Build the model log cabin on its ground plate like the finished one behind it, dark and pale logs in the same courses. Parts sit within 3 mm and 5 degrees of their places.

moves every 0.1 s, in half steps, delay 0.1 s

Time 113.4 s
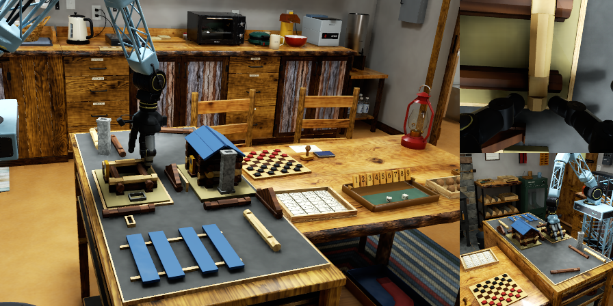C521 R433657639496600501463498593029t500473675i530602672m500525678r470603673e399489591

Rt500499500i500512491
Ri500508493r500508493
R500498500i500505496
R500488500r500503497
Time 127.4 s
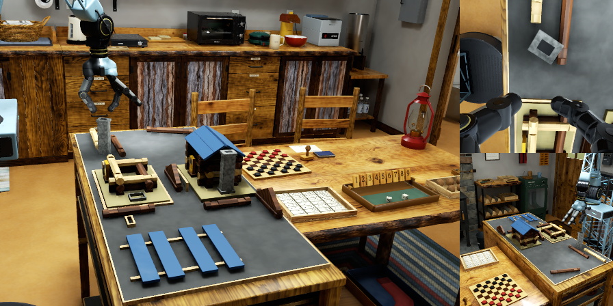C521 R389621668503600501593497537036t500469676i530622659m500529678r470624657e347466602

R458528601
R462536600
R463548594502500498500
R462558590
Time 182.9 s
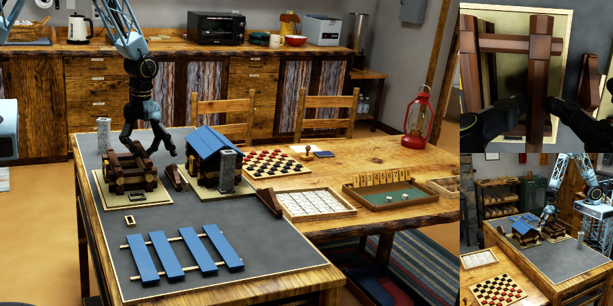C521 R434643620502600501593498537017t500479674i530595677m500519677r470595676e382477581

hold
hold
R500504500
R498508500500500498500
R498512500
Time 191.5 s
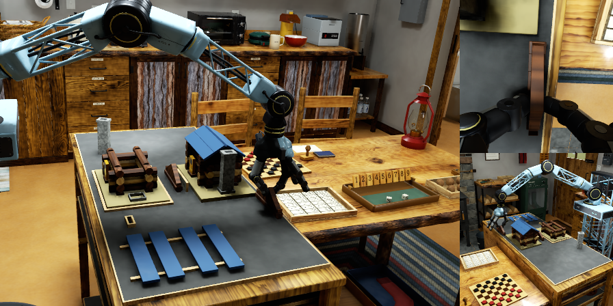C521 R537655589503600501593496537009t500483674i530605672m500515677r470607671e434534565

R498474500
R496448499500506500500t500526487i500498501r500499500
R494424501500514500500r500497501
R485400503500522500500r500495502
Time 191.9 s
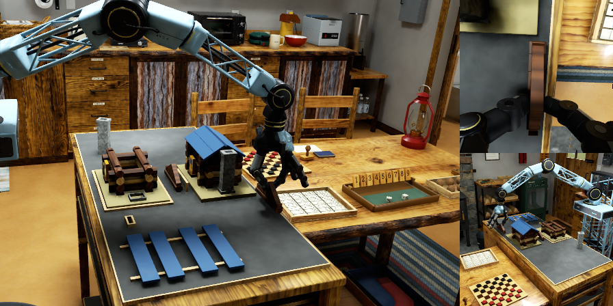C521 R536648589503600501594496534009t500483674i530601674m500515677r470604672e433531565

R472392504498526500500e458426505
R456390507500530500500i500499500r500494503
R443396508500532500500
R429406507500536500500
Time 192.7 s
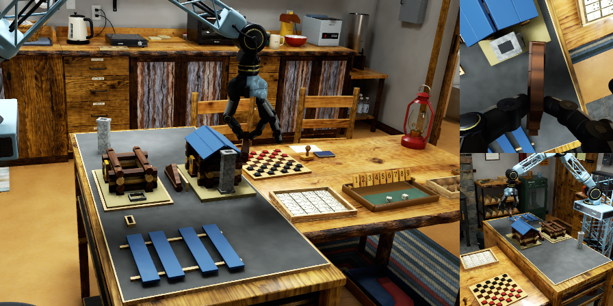C521 R512611591505600499599495489009t500483674i530596676m500515677r470595676e408497569

R390458515500540502500
R389466513502540502500
R388472515502540502500e411442515
R388478515500540502500e413448514
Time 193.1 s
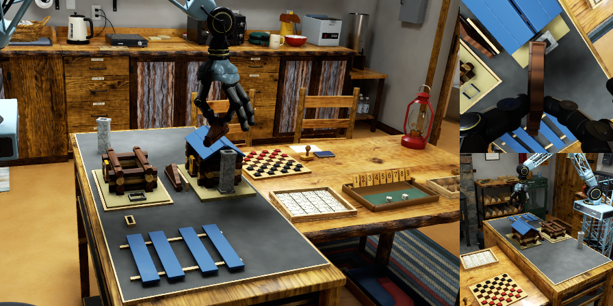C521 R490603594505600498592495462009t500483674i530594676m500515677r470595676e389481574

R386484516500540502500
R384490516500540502500
R384494516500540502500
R384504514500540502500
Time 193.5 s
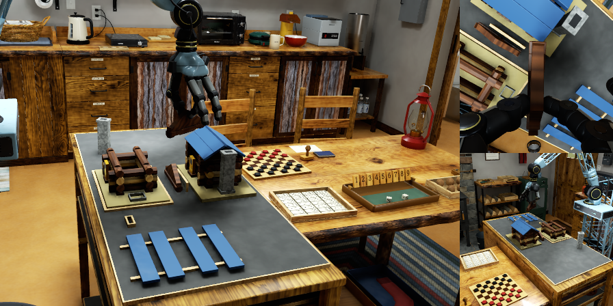C521 R467600596504600497578495437009t500483674i530594676m500515677r470595676e371471577

R384514514500538502500
R386530514500536502500
R395546514500534502500
R412568511502532500500
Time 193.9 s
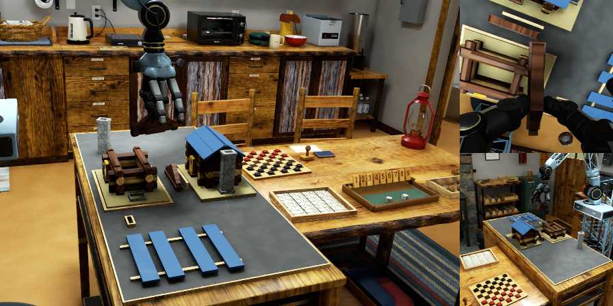C521 R444604599503600496558495419009t500483674i530594676m500515677r470595676e354465580

R428586509502530500500
R454592506500524502500
R475588503500520502500
R489566502500512500500
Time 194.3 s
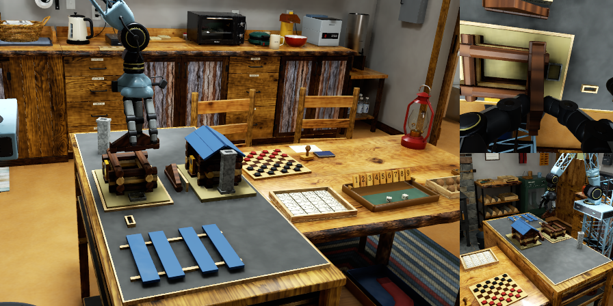C521 R431621600502600496541495409009t500483674i530594676m500515677r470595676e354465581

R494542499500506500500
R496518499500502500500
hold
R502500500
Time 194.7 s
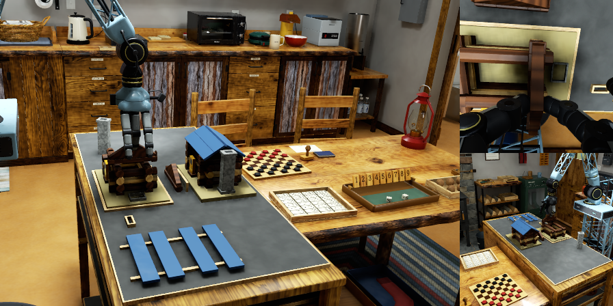C521 R430629600501600496537496407009t500483674i530594676m500515677r470595676e362468583

hold
hold
R502504500
R500508502
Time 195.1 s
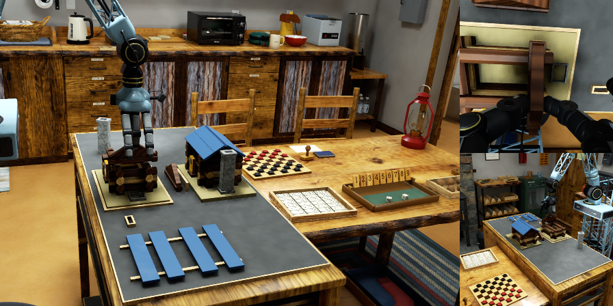C521 R430629600501600496537496407009t500483674i530594676m500515677r470595676e362468583

R500510502498500498500
R500510500
R500510500
R500512500
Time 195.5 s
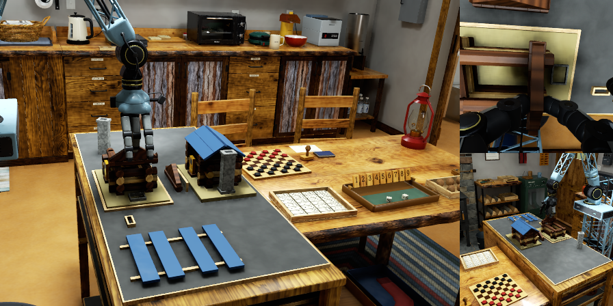C521 R430631600503600495537494407009t500483674i530594676m500515677r470595676e363468584

R500512500
R500510500
R500508500e510504494
R500506500t500521490m500467483
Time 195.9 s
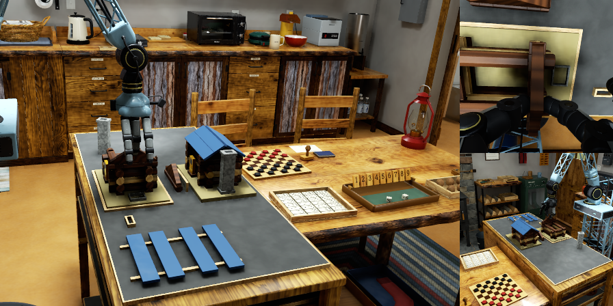C521 R430633600502600495537495407009t500483674i530594676m500515677r470595676e366469584

R500504500t500508497m500487495
Rt500499500m500499500
Rm500501500
Rt500499500
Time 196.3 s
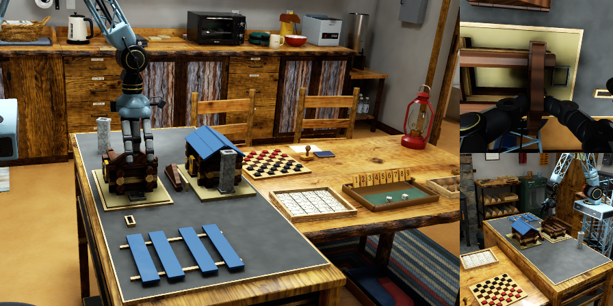C521 R430634601503600495537494407012t500481675i530594676m500517677r470595676e367470583

hold
Rt500497500i500502499m500502500r500502499
Rt500497500
Rt500497499m500502499
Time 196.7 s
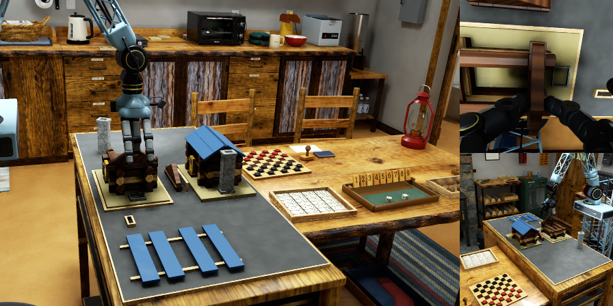C521 R430634601503600495537494407015t500480675i530595676m500519677r470595676e367470583

Rt500499500
Rt500499500i500510495m500501500r500510495
Rt500499501i500515492m500502501r500517490
Rt500498501i500521487m500502501r500521486
Rm500502501r500516489
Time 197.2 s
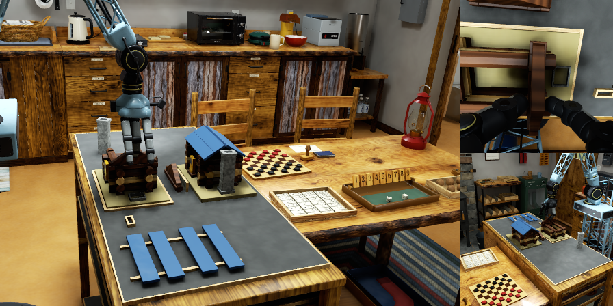C521 R430634601502600495537495407019t500478675i530604671m500520677r470605672e367470583

Ri500511492r500512491
Ri500507495r500507494
R500498500i500505496
R500494500i500504497r500503498
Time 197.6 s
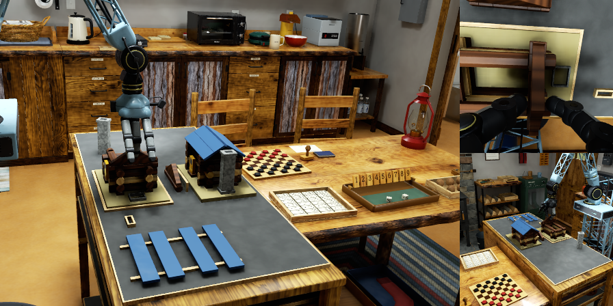C521 R430634601503600495537495407022t500476675i530620660m500522678r470622659e367470583

R500486500i500503498
R500480500
R500474500
R500472500
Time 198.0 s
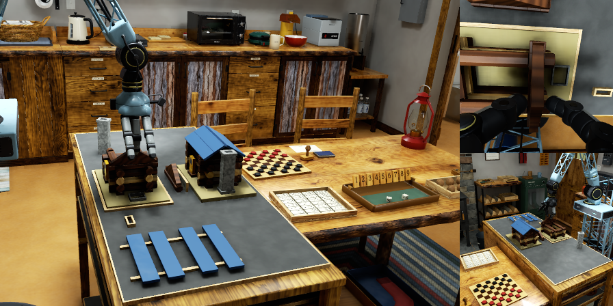C521 R430632601503600495537495407022t500476675i530625657m500522678r470625657e365469583

R502470502
R503470503t500498500m500502500
R507474506t500494500m500505500
R512480509500500498500t500491500m500508500
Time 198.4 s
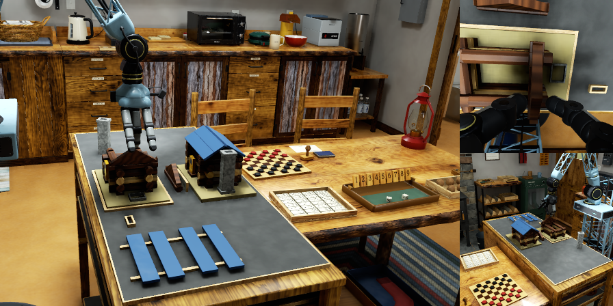C521 R430626601503600495537494407023t500476675i530625657m500522678r470625657e359467582

R517490514502500498500t500489500m500510500
R521500517502500498500t500488500m500512500
R523510517502500498500t500488500m500512500
R523514517t500488500m500512500
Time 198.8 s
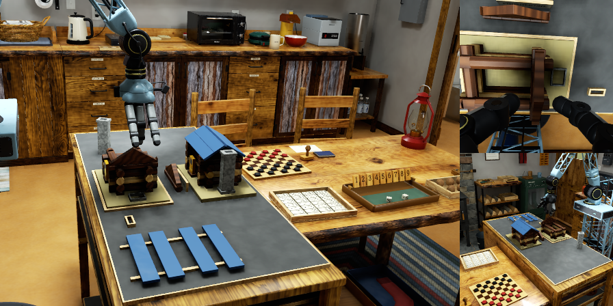C521 R433623603504600496537495407044t500465676i530625657m500533678r470625657e359467583

R519516516502500498500t500488500m500512500
R519516516503500497500t500487500m500512500
R519518514t500487500m500512500
R519518514501500496500t500487500m500512500
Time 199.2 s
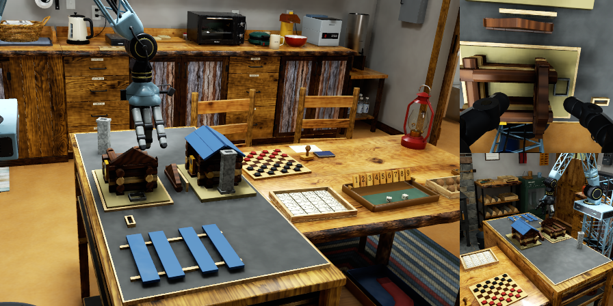C521 R437626607505600498537496407072t500452676i530625657m500547678r470625657e365469584

R519518514501500496500t500487500m500512500
R517518516503500497500t500487500m500511500
R517518516503500497500t500488500m500511500
R517518514503500497500t500487500m500511500
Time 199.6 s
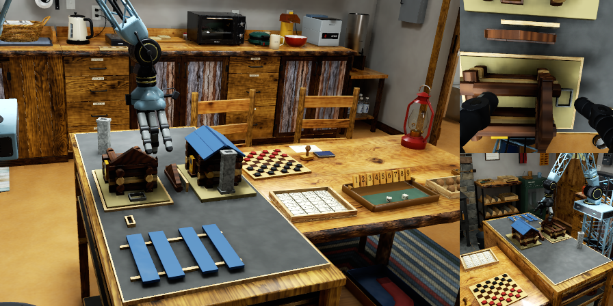C521 R441630610507600498536496407097t500439676i530625657m500560678r470625657e370471586

R517518514503500497500t500486500m500512500
R517520514503500497500t500488500m500512499
R517520514t500488500m500512500
R517520514503500497500t500488500m500511500
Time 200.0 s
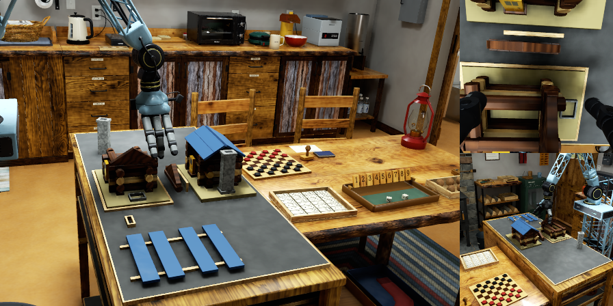C521 R445634613509600500536497407129t500422676i530625657m500575679r470625657e374473587

R517518514t500488500m500511500
R517518514503500497500t500492500
R517520514
R517520514503500497500
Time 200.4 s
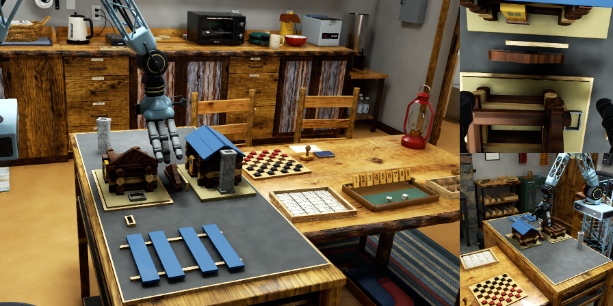C521 R448638616510599502536498407152t500409676i530625657m500590678r470625657e379476589

R515520514
R515522514503500497500
R515522514
R516522512503500497500
